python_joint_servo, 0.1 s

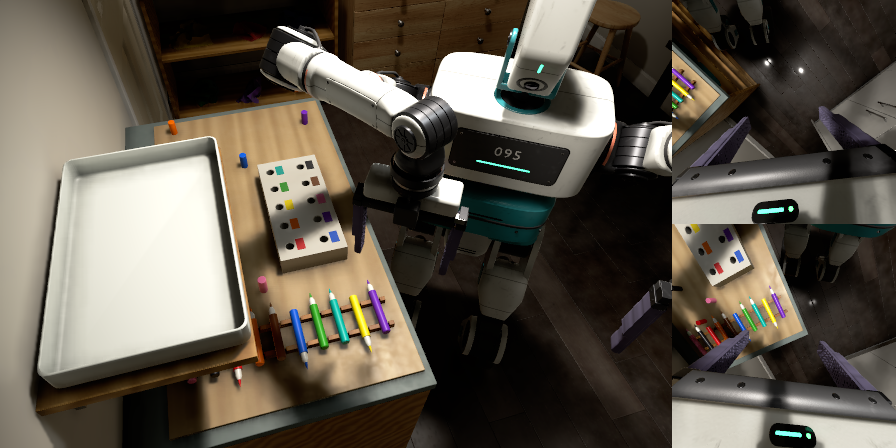R joints 136 30 -106 91 -51 98 -122, 420 -138 303, 0 0 -100, 0 100 0, 128. L joints 141 30 -125 70 -48 101 -150, 493 246 335, 0 0 -100, 0 100 0, 128. Torso joints 289. Base. Camera 885 -99 929, -61 -19 -77, -31 95 0
right.servo_j([2.368, 0.524, -1.853, 1.585, -0.891, 1.711, -2.131])
right.gripper.move(0.128)
left.servo_j([2.468, 0.516, -2.187, 1.216, -0.841, 1.767, -2.613])
left.gripper.move(0.128)
torso.move(0.289)
base.move(0.000, 0.000, 0.000)

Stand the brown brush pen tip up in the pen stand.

right.servo_j([2.369, 0.526, -1.853, 1.588, -0.892, 1.710, -2.130])
left.servo_j([2.470, 0.516, -2.186, 1.218, -0.841, 1.766, -2.611])
base.move(0.003, 0.000, -0.006)
